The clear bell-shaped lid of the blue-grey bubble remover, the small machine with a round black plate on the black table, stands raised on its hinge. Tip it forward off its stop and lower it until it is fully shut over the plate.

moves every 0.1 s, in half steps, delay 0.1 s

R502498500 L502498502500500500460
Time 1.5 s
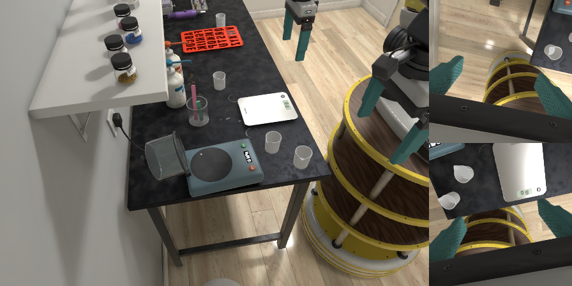C549 R558619447500600500484500599110e641532472 L579602341500600500484500599110e663532366

L491506511500500502460
L474516525499500508460
R502500502 L454526541497498514500
L435534555496498519460
L426540562496500521470
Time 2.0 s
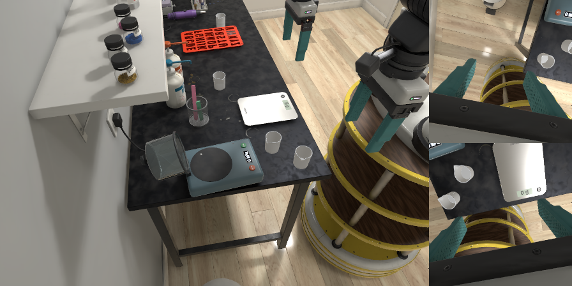C549 R558619447500600500484500599110e641532472 L571607347493600499483500599070e662532366

L424542562496500521500
L422540562496498521500
L422540562496498523500
L420538561496498523500
L420538559496498523500
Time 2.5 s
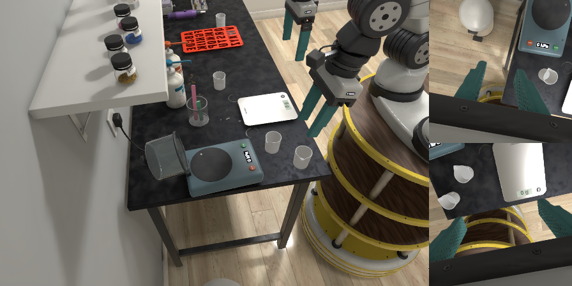C549 R558619447500600500484500599110e641532472 L550619364475597495482501598044e654533367

L417538557496500523500
L417538555496500523500
L415536551496498523500
L413536549496498523500
L410534545494498523500
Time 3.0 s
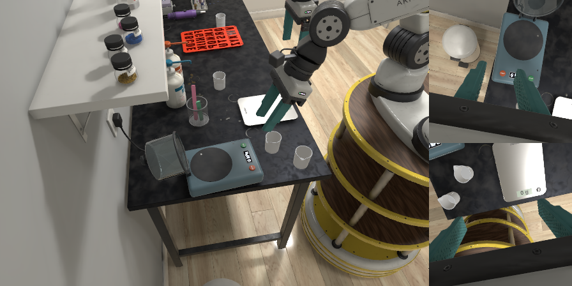C549 R558619447500600500484500599110e641532472 L526629379458590491480500598044e639536370

L408532542494498523500
L403530538496500523500
L403528530496500521500
L407524518496498521500
L418516506496498519500
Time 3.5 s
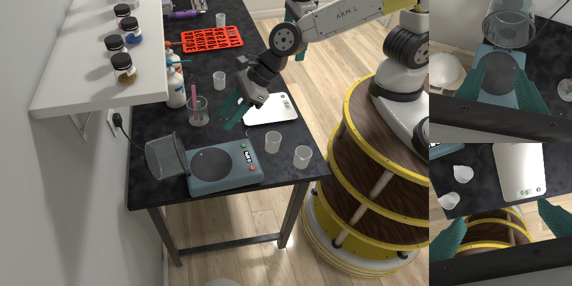C549 R558619447500600500484500599110e641532472 L503638389444582488479500598044e620544380

L436508499497500514500
L455502495497500510500
L477500492
L494498497498500504500
hold
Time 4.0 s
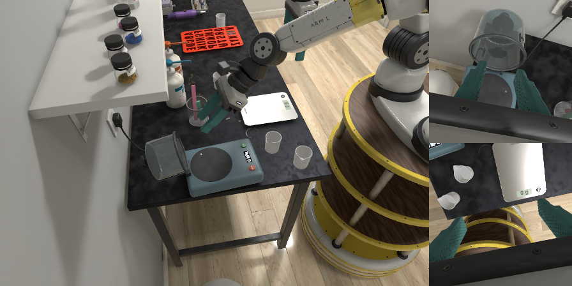C549 R558619447500600500484500599110e641532472 L488641390436575485479501598044e610551386

L502498500500500502500
L502498498
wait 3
L504498498
L506496497
hold
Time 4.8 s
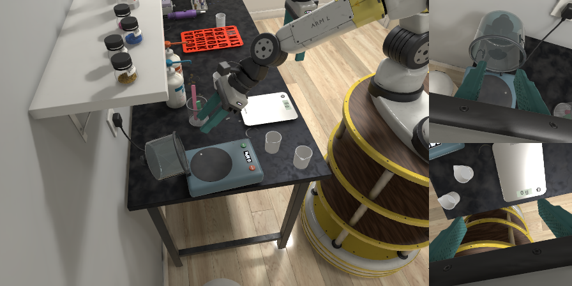C549 R558619447500600500484500599110e641532472 L487641390435574485479500598044e610551386

hold
L496500498
L467508489499498506500
L433516479497498512500
L409512477497500514500
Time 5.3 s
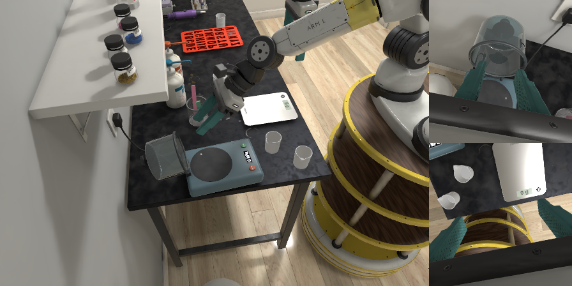C549 R558619447500600500484500599110e641532472 L485641388433573485478500598044e608552387

L401502474497500512500
L401500476
L403504476
L407514475
L413524477
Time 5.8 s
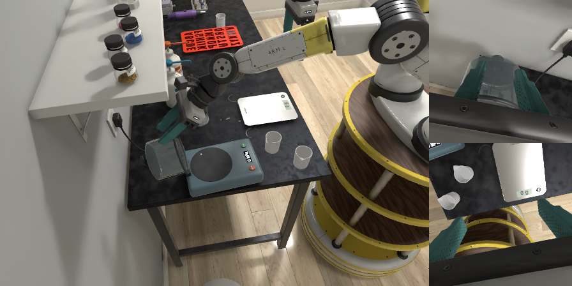C549 R558619447500600500484500599110e641532472 L456644382429568483478501597044e591571384

L425536480
L442546484
L459548488
L475542493
L494528497
